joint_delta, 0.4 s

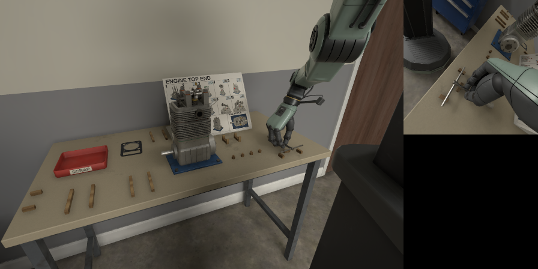R joints 11 31 39 17 -83 -131, 577 -61 793, 12 -25 -96, -43 86 -28, 3, tips 20 45 148, 30 66 150, 8 68 149, -13 50 69. Torso joints 815. Base. Camera -214 221 1218, 89 7 -45, 8 -100 -1

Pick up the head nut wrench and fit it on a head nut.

R495452687538382639497t502514495i498492497m499494497r500500499 B500500500
